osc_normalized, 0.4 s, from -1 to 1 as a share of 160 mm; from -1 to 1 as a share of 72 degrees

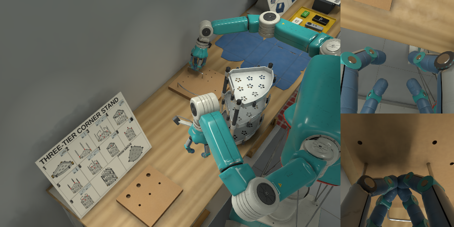R 623 -251 64, 7 30 -95, -53 82 22, 1, tips 0 -7 122, 7 0 122, 0 7 122, -8 0 122. L 400 353 305, 0 0 -100, 71 -71 0, 39, tips 0 26 123, 27 0 123, 0 -26 123, -26 0 123. Camera 243 980 1268, 25 -58 -77, -92 -39 0

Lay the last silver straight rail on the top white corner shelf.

[0.005, 0.000, 0.020, 0.000, 0.000, 0.000, 1.00, 0.000, 0.065, -0.063, -0.085, 0.000, -0.103, 0.000, -0.080, -0.099, 0.082, 0.000, -0.098, 0.000, 0.000, 0.000, 0.000, 0.000, 0.000, 0.38, 0.000, 0.000, 0.000, 0.000, 0.000, 0.000, 0.000, 0.000, 0.000, 0.000, 0.000, 0.000]
